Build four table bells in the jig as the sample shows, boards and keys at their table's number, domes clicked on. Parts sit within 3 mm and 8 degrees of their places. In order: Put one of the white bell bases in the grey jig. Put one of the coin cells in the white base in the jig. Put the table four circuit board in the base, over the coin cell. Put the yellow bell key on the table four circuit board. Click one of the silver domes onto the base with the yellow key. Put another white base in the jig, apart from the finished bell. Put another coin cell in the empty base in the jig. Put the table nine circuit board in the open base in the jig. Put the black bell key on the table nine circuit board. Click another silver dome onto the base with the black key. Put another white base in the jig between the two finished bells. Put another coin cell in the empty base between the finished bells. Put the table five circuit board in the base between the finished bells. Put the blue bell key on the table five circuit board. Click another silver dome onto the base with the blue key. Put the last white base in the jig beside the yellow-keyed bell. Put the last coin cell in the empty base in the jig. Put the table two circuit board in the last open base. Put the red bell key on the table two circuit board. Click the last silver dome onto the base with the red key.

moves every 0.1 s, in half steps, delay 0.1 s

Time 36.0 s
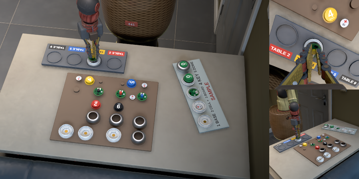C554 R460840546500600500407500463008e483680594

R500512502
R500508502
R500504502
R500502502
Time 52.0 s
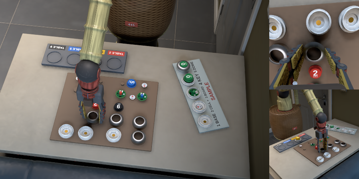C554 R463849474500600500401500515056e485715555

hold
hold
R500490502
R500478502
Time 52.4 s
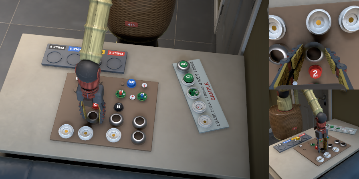C554 R463849474500600500401500515055e484715555

R500456504
R498434512
R498426538
R497432576
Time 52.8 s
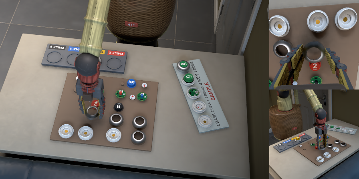C554 R463839475500600499401500515055e485710558

R495454608
R493474622
R495492626
R495498626
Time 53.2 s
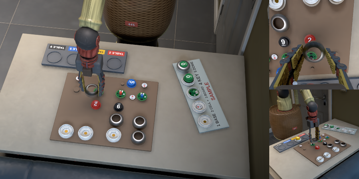C554 R462831497500600499401500515055e486694572

R495500626
R495498626
R495498622
R495498612
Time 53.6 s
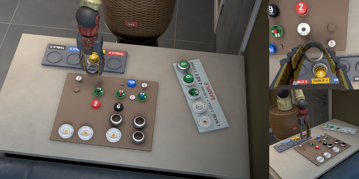C554 R461832523500600499401500515055e485683585

R497500596
R497502578
R499506558
R498512540
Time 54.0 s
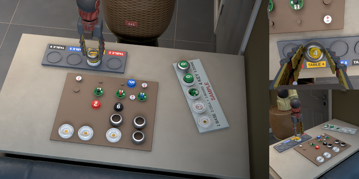C554 R460832542500600499401500515055e485678596

R500512522
R500510510
R500506504
hold
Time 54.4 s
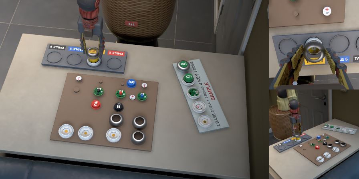C554 R460835546500600500401500515055e484678597

hold
hold
R502504502
R502512502
R500522502
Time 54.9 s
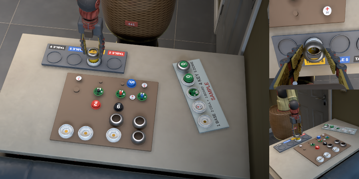C554 R460837546500600500401500515055e484678597

R500526502
R500524502
R500520500
R500514500
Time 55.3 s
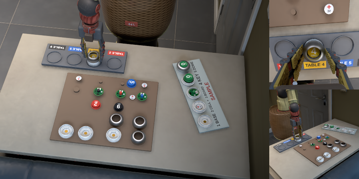C554 R460842546500600500401500515055e483682593

R502510502
R502506502
R500506502
R500506502
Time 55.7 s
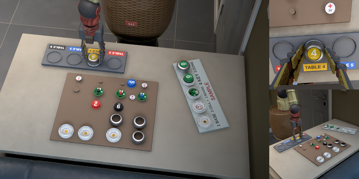C554 R460845546500600500401500515055e482684591

R500508502
R500510502
R500512502
R500516504
